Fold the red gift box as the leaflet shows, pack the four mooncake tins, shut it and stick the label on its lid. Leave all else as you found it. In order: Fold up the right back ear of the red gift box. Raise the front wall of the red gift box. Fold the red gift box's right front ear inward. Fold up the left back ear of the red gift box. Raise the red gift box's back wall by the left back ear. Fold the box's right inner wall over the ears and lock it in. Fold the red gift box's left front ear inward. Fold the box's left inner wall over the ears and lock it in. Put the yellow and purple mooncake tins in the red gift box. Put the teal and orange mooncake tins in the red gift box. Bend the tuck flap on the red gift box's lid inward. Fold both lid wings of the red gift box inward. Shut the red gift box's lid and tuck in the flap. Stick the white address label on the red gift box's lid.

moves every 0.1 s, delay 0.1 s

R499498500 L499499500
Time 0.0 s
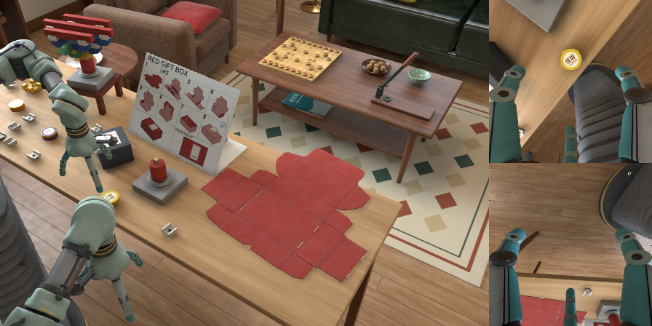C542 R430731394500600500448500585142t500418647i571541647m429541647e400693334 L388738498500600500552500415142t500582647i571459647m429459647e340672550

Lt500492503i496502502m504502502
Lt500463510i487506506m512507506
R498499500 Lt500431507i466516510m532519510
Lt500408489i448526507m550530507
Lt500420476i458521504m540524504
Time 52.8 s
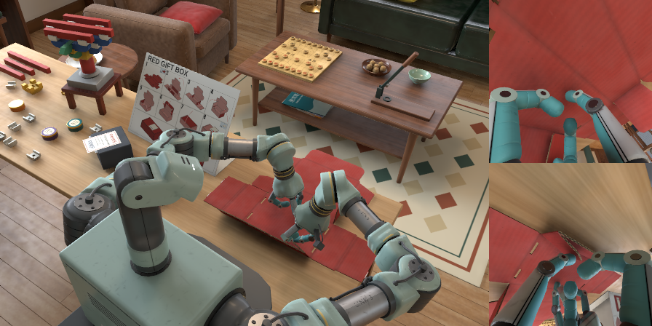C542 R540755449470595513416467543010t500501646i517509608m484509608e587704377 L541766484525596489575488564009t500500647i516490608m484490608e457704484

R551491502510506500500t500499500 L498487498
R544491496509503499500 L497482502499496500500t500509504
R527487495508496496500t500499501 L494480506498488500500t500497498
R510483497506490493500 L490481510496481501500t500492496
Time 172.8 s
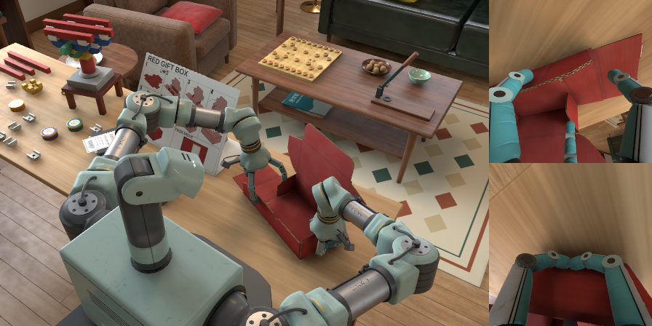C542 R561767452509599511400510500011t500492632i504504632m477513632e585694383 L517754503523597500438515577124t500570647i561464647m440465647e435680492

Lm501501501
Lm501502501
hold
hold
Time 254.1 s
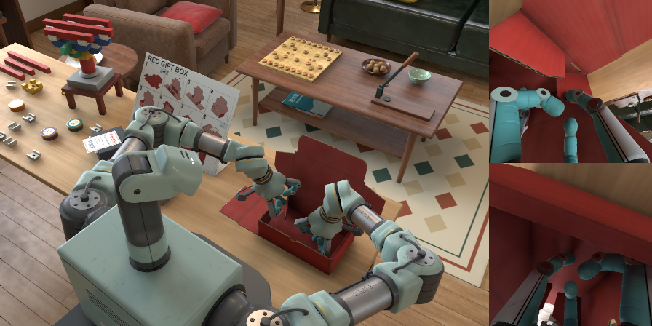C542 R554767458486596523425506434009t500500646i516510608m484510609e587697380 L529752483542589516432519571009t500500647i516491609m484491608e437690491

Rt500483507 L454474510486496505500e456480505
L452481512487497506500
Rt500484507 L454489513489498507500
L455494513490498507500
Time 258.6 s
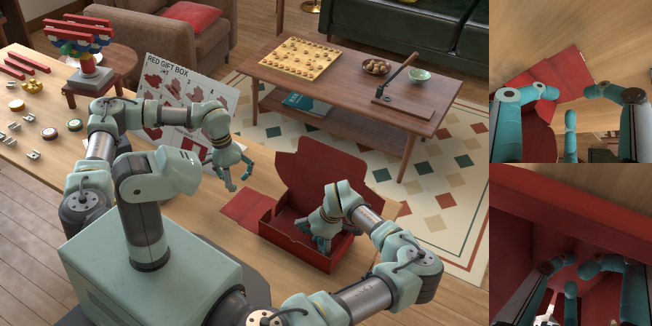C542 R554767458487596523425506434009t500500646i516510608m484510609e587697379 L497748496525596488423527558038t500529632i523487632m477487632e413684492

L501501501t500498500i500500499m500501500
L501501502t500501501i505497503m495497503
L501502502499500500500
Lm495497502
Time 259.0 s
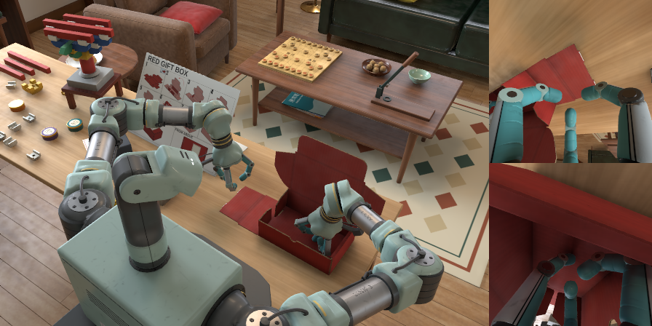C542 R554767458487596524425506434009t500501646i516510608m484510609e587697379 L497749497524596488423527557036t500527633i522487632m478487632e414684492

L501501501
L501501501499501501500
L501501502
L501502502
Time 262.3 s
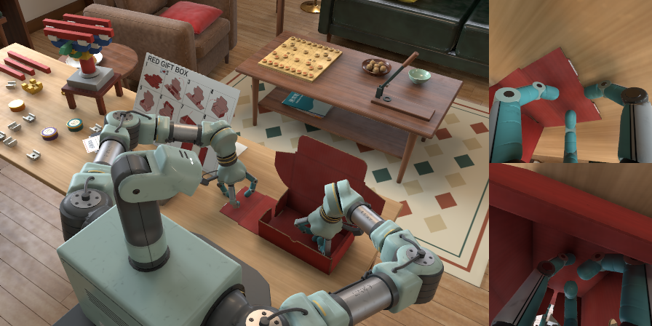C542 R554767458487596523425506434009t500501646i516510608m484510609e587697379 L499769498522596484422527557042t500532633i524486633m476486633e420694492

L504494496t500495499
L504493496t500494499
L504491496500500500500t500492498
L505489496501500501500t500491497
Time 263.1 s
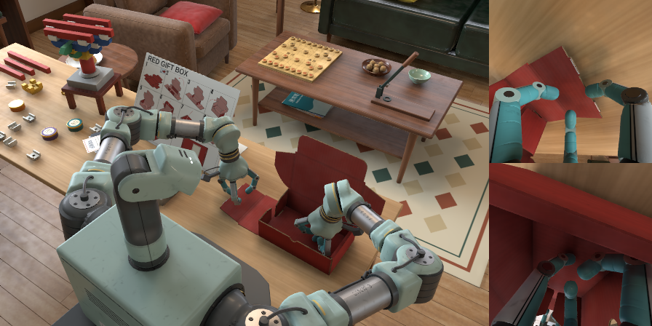C542 R554767458487596523425506434009t500501646i516510608m484510609e587697379 L500763498517598488421521557042t500532634i524486633m476486633e423690492

L513487490508501512500t500488495
Rt500485506 L515487488509501513500t500488495
L516488487510501514500t500488495
L517490487510501514500t500488496
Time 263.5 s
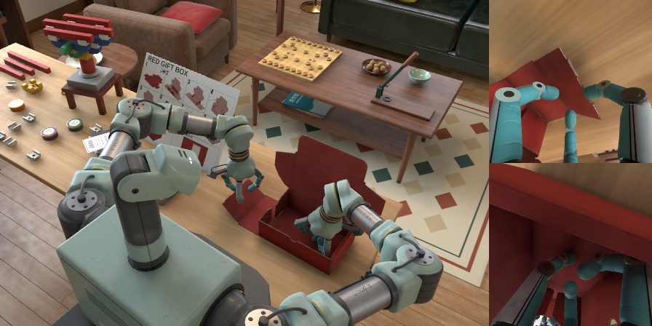C542 R554767458487596523425506434009t500500646i516510608m484510609e587697379 L503758496502600498419503559040t500529631i524486633m476486633e433683492

Rt500487506 L518492486510500514500t500489497
Rt500487507 L516495487509500513500t500494499i503499500m498499500
L507501492505500506500t500498501
L495508498501500497500t500502503m498499500
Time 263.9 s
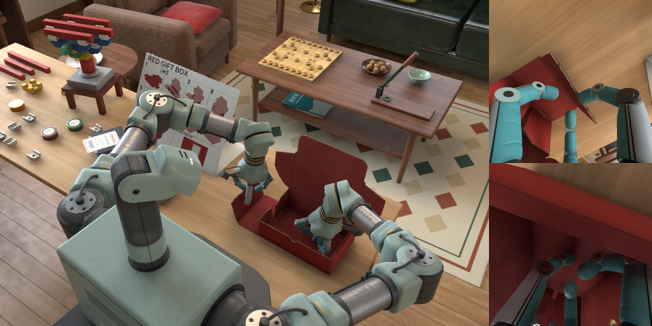C542 R554767458487596524425506434009t500500646i516510608m484510609e587697379 L507755492488599509420485558037t500521627i526486633m475485633e447678490

Rt500488506 L485512503498500491500t500504505
L481515504496501488500t500505506
L483515505495501488500t500505505
L485511508494501488500t500505501
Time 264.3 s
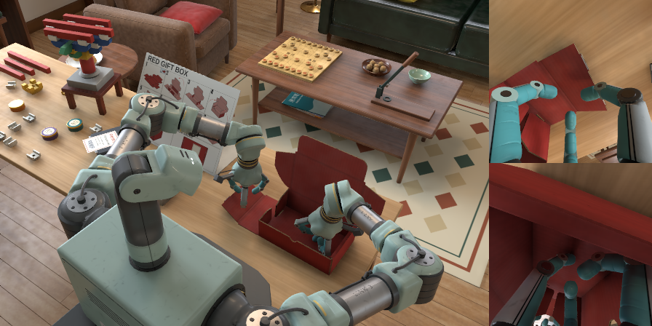C542 R554767458487596524425506434009t500501645i516510608m484510609e587697379 L502760494500600506419496559042t500527633i527485633m474485633e435682492

Rt500487507 L487511508493500489500
L488511508493500489500
L492511505492501489500
L497510502492501488500t500501500
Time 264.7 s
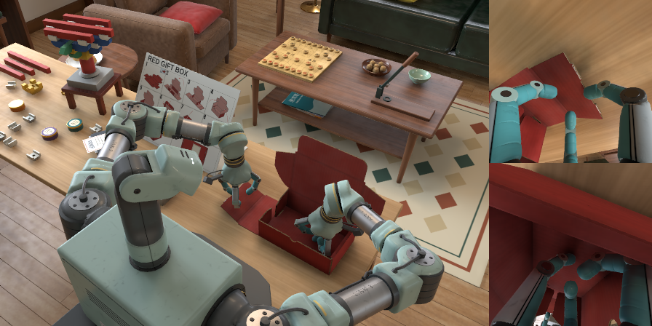C542 R554767458487596524425506434009t500500646i516510608m484510609e587697379 L499764496513599497420512559044t500530633i527485633m474485633e423688493

L500509499491501488500
L502508499492500489500
L501505499495500492500
hold
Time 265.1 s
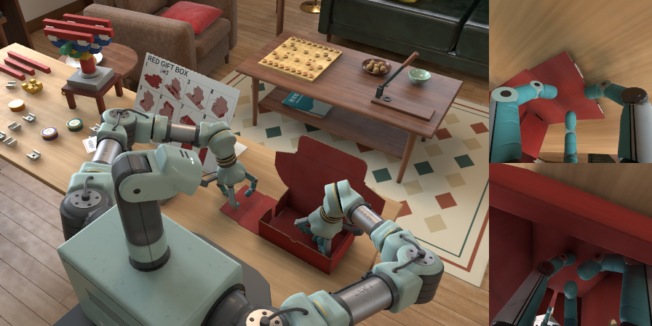C542 R554767458487596523425506434009t500500646i516510608m484510609e587697379 L499767496525596488423528558045t500531633i527485633m474485633e417694492

Rt500488507
hold
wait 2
Rt500486506 L510500493498500498500
L519499486496501495500
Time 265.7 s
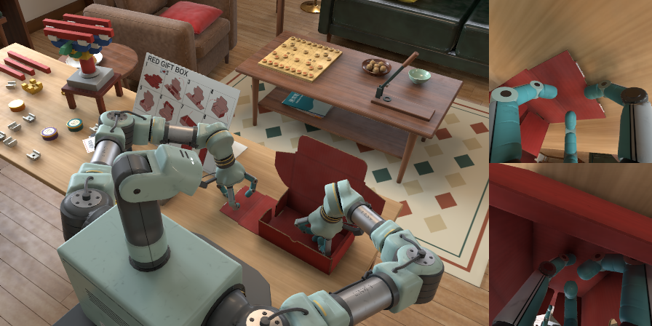C542 R554766458487596524425506434010t500501646i516510608m484510609e587697379 L499767496526596487424529558045t500531633i527485633m474485633e416694492

L529498479495501494500
L531495477496500494500t500502501i502498501m498499501
L528486479t500503501
L522475484t500504503i504497504m496497504e517487503
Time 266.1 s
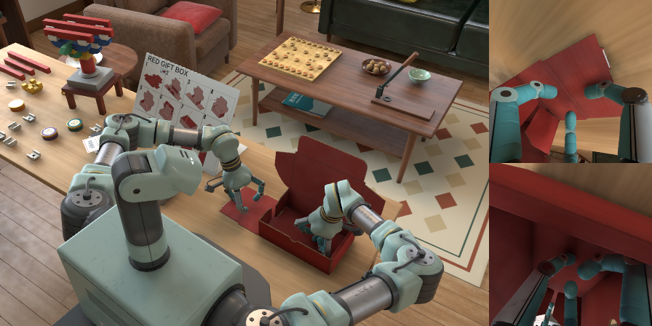C542 R554767458487596524425506434010t500501646i516510608m484510609e587697379 L508766489532593482426536556046t500532633i527484633m473485633e422697491

Rt500486507 L519465486501500501500t500505504e518480503
L518463486502500504500t500503503i503498504m496498504e523475503
L521463484504500507500t500503504i503499504m497498504
L524467483506500509500i502499503m497499503
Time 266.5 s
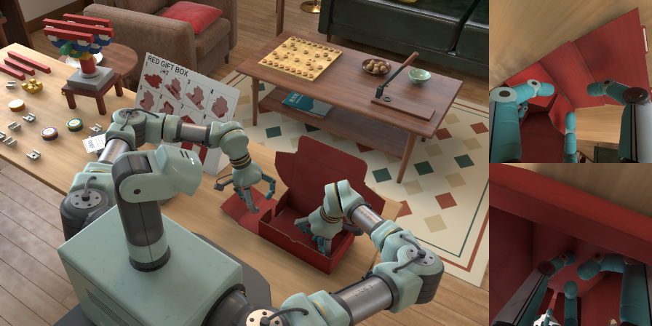C542 R554766458487596523425506434009t500501646i516510608m484510609e587697379 L515755484531594484425535557056t500536637i531482638m469482637e429689492

L527470481508500511500t500504505i503498504m497498505
L529473479508499512500t500502502m498499503
L531477478507499510500t500504505i504498505m496498505
Rt500485506 L531481478505499507500t500502502i502499503m498499503
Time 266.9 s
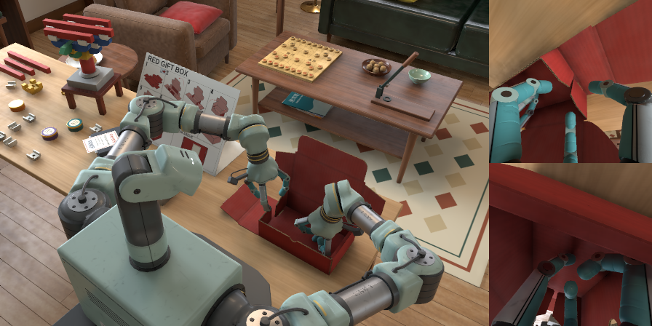C542 R554767458487596524425506434010t500501646i516510608m484510609e587697379 L524746478519598492422520559064t500539642i535480642m465480642e446679490

L529487479503500504500t500503504i503498504m497498504
L523492483t500503503
Rt500486507 L508491493500504499500
Rt500487507 L491488503499508496500
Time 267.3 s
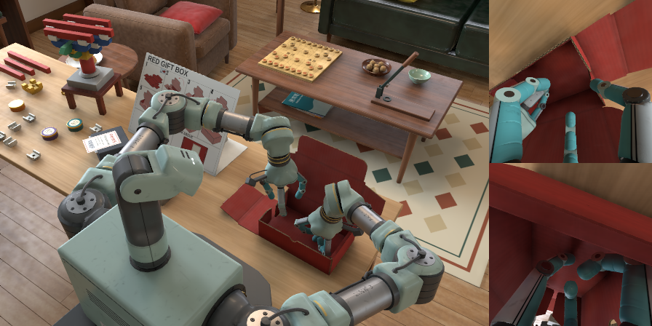C542 R554767458486596524425506434009t500500646i516510608m484510609e587697379 L533741471514599496421514559072t500544646i539477646m462478646e456676487

L479484511499511494500
L474483515499512494500
L473485517500514495500
L472489519501515496500
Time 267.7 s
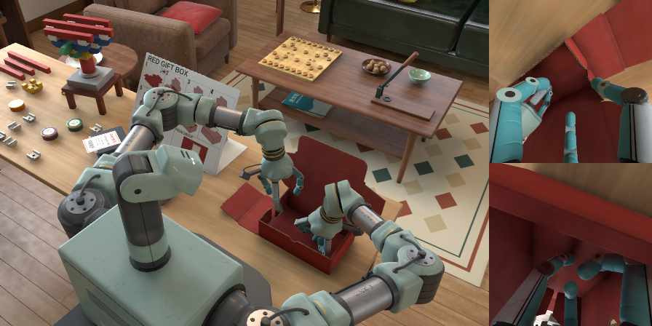C542 R554767458487596524425506434009t500500646i516510608m484510609e587697379 L527736475519598493429519568073t500544647i539477647m462478647e445674490

L471492520503517497500
L470492521503517497500
Rt500487507 L470492521504517497500
L470493521503517496500t500499500i499501500m501501500
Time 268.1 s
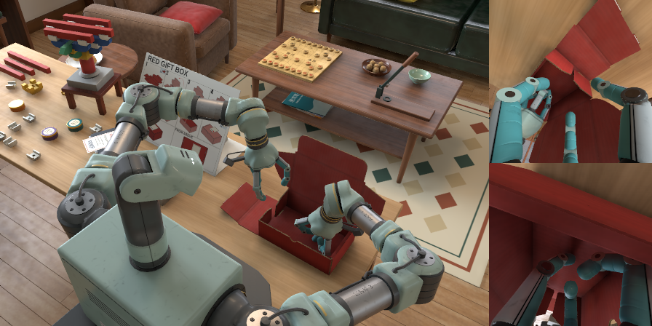C542 R554767458487596524425506434009t500500646i516510608m484510609e587697379 L517733482522597491445519581073t500544647i539477647m462478647e433673492

L473498519504518497500
L476504518504519497500
L479508517505519498500
L480510517505519498500
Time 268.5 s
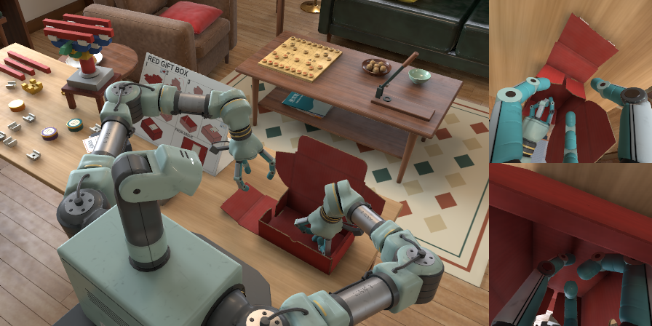C542 R554766458487596524425506434009t500501646i516510608m484510609e587697379 L508733488524597491465517592071t500544647i538478647m462478647e423673493

L480509517506519498500
L480509517505519498500
L480509518505519498500
L480509517505519498500
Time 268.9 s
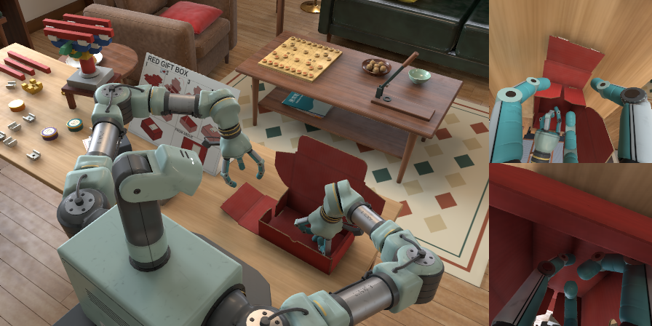C542 R554767458487596524425506434010t500501646i516510608m484510609e587697379 L501737495525597491487512598071t500544647i538478647m462478647e416674492

L480510517505519497500
L481509516505518498500
L487506511504513498500
L493502506
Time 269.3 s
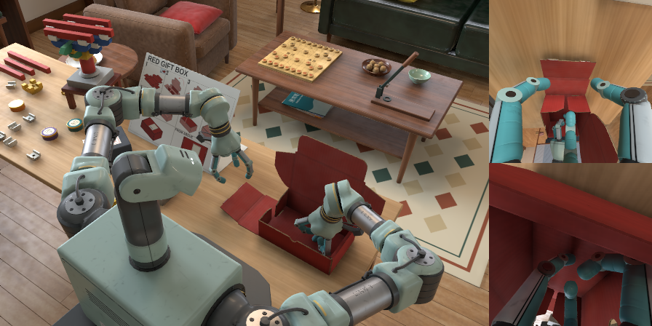C542 R554767458487596524425506434010t500501646i516510608m484510609e587697379 L495740501526596491509507599071t500544647i538478647m462478647e411676492

L499500501
Rt500486506
hold
L501500499500499501500t500496495i496502495m503502495
L500504498498492502500t500492491i490506486m510506486
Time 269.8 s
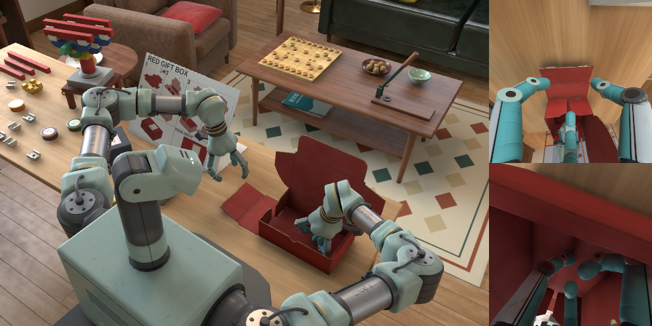C542 R554767458487596523425506434009t500500646i516510608m484510609e587697379 L494741502526596492513505599069t500543646i537479646m463479646e410676492

L500508497496485502500t500489487i490506487e505503501
L500512497494479503500t500490492i498501499m502501499e505505501
L501513497494477503500t500491497i491505498m509505498e505506501
L500514497494476504500t500503502i498501498m502501498
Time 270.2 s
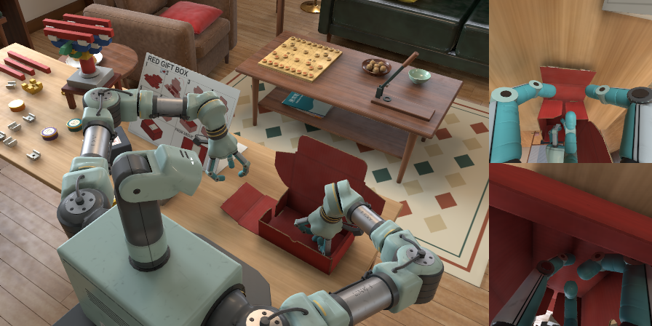C542 R554767458487596523425506434009t500500646i516510608m484510609e587697379 L494744501525597491492511599048t500530635i528484638m471484638e411677492

Rt500487507 L500515497494476504500t500504499i499501495m501501495
L500514497494476503500t500502497i502499497m498499497
L500514497494476503500t500498496
L500514497494477503500t500498499
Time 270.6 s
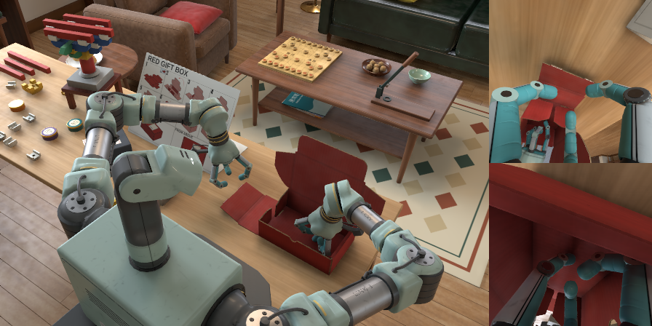C542 R554767458487596524425506434009t500501646i516510608m484510609e587697379 L494750500523597491464517592045t500532633i526485633m474485633e412681492

L500514497494477503500t500499499
L500514497494477503500
L501514497494477503500
L502517498494480502500
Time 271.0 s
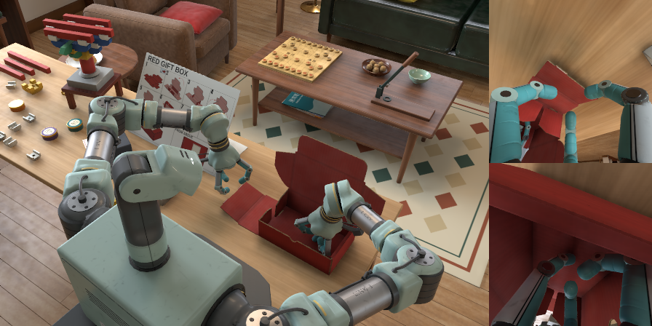C542 R554767458487596523425506434009t500501646i516510608m484510609e587697379 L494755499522597490440521577045t500531632i526485632m474485632e413684492

L503521499494483500500
L504524500494485498500
L505524500494487497500
L506522498495491498500
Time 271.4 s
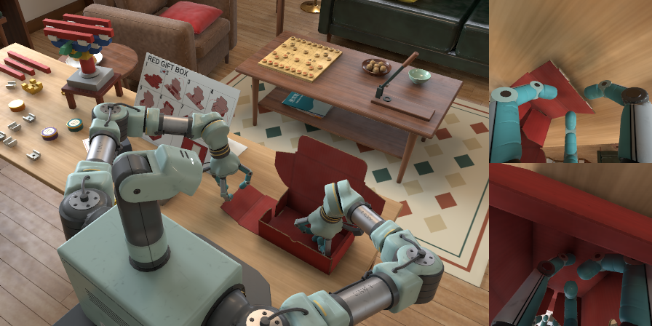C542 R554767458487596523425506434009t500501646i516510608m484510609e587697379 L495762499525596488426527562045t500531632i526485632m474485632e413690492

L507518497
L505511496
hold
hold
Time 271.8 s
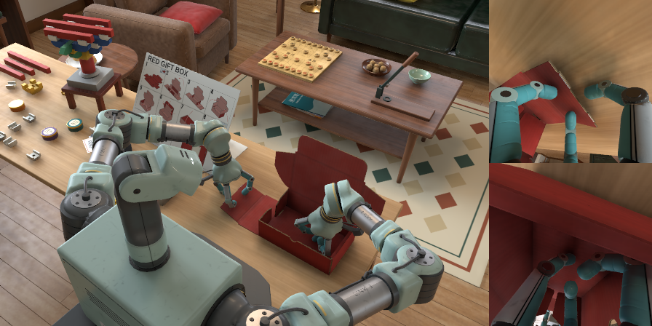C542 R554767458487596523425506434010t500501646i516510608m484510609e587697379 L497767498526596486424529558045t500531632i526485632m474485632e415693492

L500500499
hold
L501500499500500499500
L502499497498500497500
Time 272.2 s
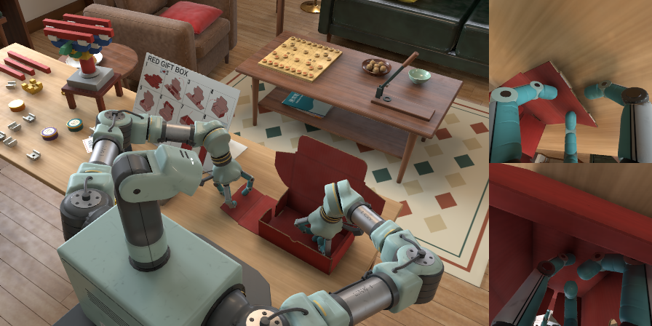C542 R554767458487596524425506434010t500501646i516510608m484510609e587697379 L497768498526596486424529558045t500531632i526485632m474485632e415694492

L504499495496500494500
L507499493
L510499493498500496500
L512498491
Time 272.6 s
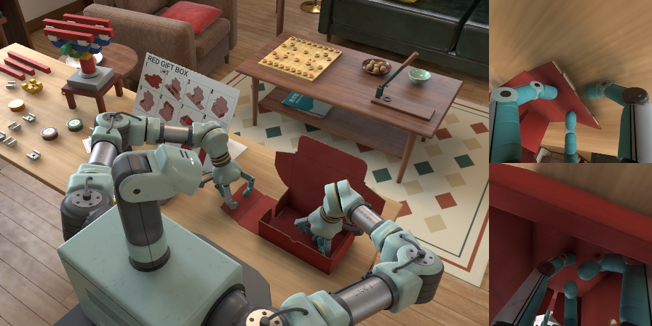C542 R554767458487596523425506434009t500501646i516510608m484510609e587697379 L499768496531593483426535557045t500531632i526485632m474485632e414695491

L513499490
L517498488
Rt500486507 L521498486e520498502
L525496483
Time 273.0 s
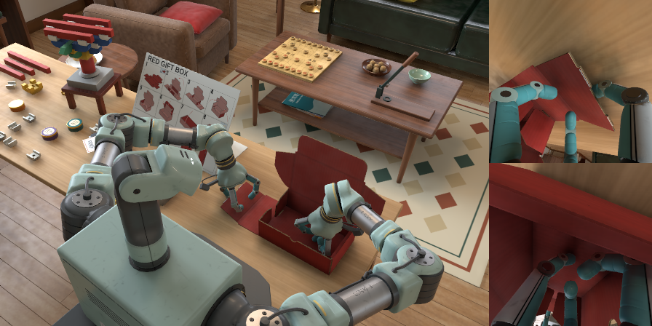C542 R554767458487596523425506434009t500501646i516510608m484510609e587697379 L504767492532593482426536557045t500531632i526485632m474485632e418696491

L525493482499500499500t500502501i503499501m498499501
L522484483t500502502
L518476487t500502502i502499501
L512478491m499499501
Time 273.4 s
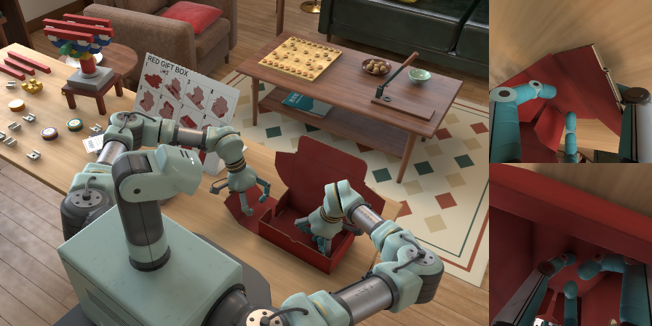C542 R554767458487596523425506434010t500501646i516510608m484510609e587697379 L511763487533593482426537557050t500535634i528484633m472484633e423694492

hold
Lt500497499
L502498498t500496499
hold
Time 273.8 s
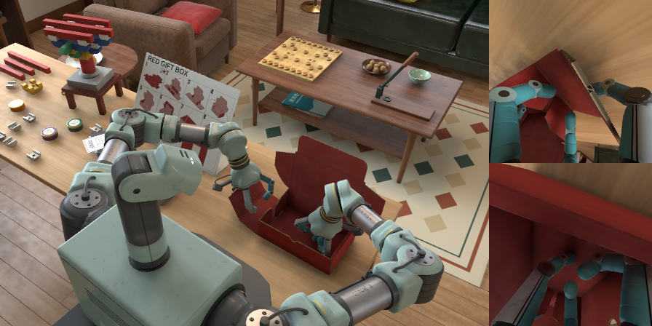C542 R554767458487596523425506434010t500501646i516510608m484510609e587697379 L512760486533593482426537556051t500535635i528484633m472484634e424693492

Lt500495499
hold
L502497498t500497501i502498504m498499503
Rt500485506 L508487494501500501500t500499502
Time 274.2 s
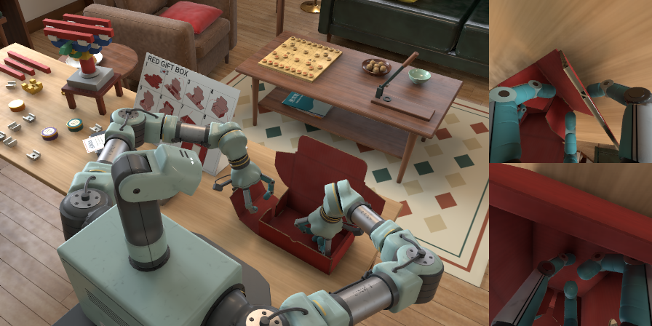C542 R554767458487596523425506434010t500501646i516510608m484510609e587697379 L513760486533593482426537556051t500534635i529484634m471483635e424693492

L515475489503500503500t500499501i503498505m497498504
L522467484505500507500t500500502i503499504m497498504
Rt500486507 L525466481507499510500t500499500i503499503
L528469479508499511500t500500501i503498504m497498504
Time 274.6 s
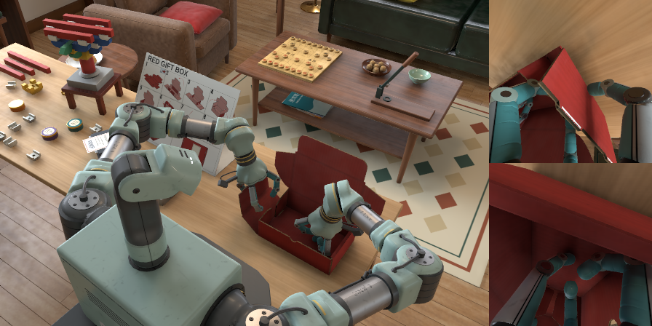C542 R554767458487596523425506434009t500500646i516510608m484510609e587697379 L518751482527595486424530558059t500537638i533481640m467481639e433686492

Rt500487507 L530473478508499511500t500498499
L531476477507500510500t500500503i503498505m496498505
Rt500487507 L531480477505500508500t500498501i502499502m498499502
L529486479t500500505i503498504m497498504
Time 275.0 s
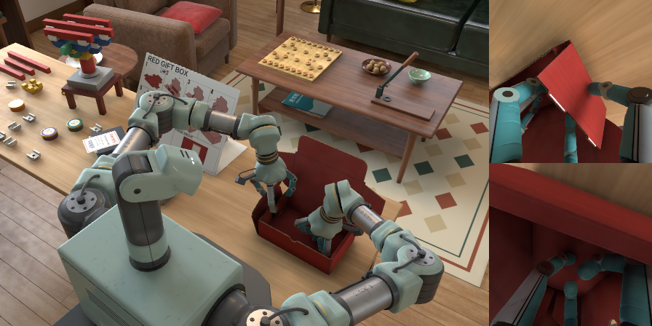C542 R554767458487596524425506434009t500500646i516510608m484510609e587697379 L528743475515599495421515559065t500538640i537479644m463479644e450676489

L524491483t500499504i502499502
L508492493500504498500t500501504
L492488503499508496500t500501503m500500501
L479484512499511494500t500502502
